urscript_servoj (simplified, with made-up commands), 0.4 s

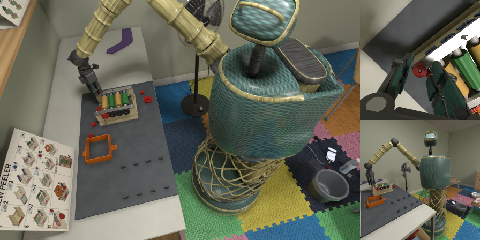R joints 140 15 -4 94 -12 -44 138, 783 -396 132, 1 1 -100, -60 80 0, 38. Torso joints 554. Base. Camera 434 568 1012, -9 -58 -81, -98 20 -4
servoj([2.4413, 0.2681, -0.0763, 1.6479, -0.2073, -0.7689, 2.4087])
rq_move(168)
set_torso([0.554])
set_base([0.000, 0.000, 0.0000])

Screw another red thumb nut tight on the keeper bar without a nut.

servoj([2.4748, 0.2661, -0.0422, 1.6312, -0.2312, -0.8273, 2.3137])
